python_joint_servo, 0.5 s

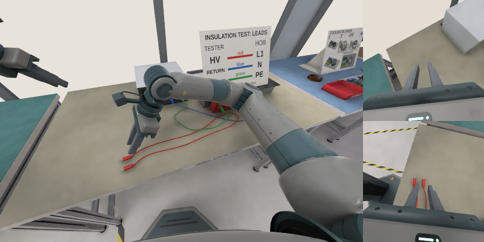R joints 79 11 -70 122 -91 80 2, 383 149 72, -15 50 -85, 96 29 0, 30. L joints 132 72 -113 110 -88 71 27, 623 436 203, 55 -11 -83, -19 -98 0, 30. Torso joints 579. Base. Camera 134 -6 454, 68 -7 -73, -10 -99 0
right.servo_j([1.378, 0.188, -1.218, 2.126, -1.592, 1.389, 0.036])
right.gripper.move(0.030)
left.servo_j([2.303, 1.256, -1.974, 1.927, -1.533, 1.242, 0.479])
left.gripper.move(0.030)
torso.move(0.579)
base.move(0.000, 0.000, 0.000)

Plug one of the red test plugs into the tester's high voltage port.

right.servo_j([1.308, 0.138, -1.294, 2.083, -1.681, 1.354, -0.018])
